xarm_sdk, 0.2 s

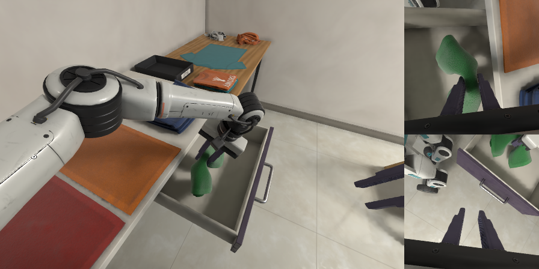R 294 -342 963, 16 30 -94, 99 0 17, 31. L 482 -3 822, 12 39 -91, 41 82 40, 28. Base. Head 0 46. Camera 151 0 1284, 70 0 -72, 0 -100 0
right.set_servo_cartesian([294.2, -341.9, 962.9, 170.0, -17.1, 93.2])
right.set_gripper_position(204)
left.set_servo_cartesian([481.9, -3.3, 821.8, 156.3, -3.7, 154.8])
left.set_gripper_position(186)
base.move(0.0, 0.0, 0.0)
head.move(0.1, 45.8)

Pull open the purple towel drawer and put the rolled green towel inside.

right.set_servo_cartesian([294.3, -341.8, 962.6, 170.0, -17.1, 93.2])
left.set_servo_cartesian([482.3, -1.6, 800.4, 156.3, -3.6, 154.6])
left.set_gripper_position(183)
base.move(0.0, -0.1, 0.0)
head.move(0.1, 45.7)
